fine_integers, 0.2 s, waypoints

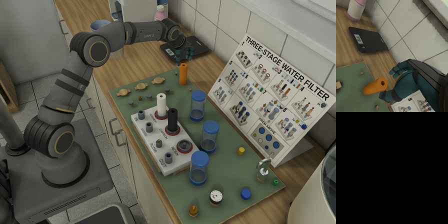R 627 244 142, -1 -1 -100, 94 34 -1, 48, tips 12 9 104, 18 69 105, 3 70 105. Base. Camera 133 -571 822, 31 61 -72, 89 -46 -1
62673,24355,14215,-17995,-25739,139,4797,1221,912,10447,1818,6943,10525,312,6995,10522,0,0,0

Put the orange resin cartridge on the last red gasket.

62969,24643,13413,-18007,-25770,13,4860,1237,918,10440,1810,6953,10522,316,7002,10520,3,-3,1
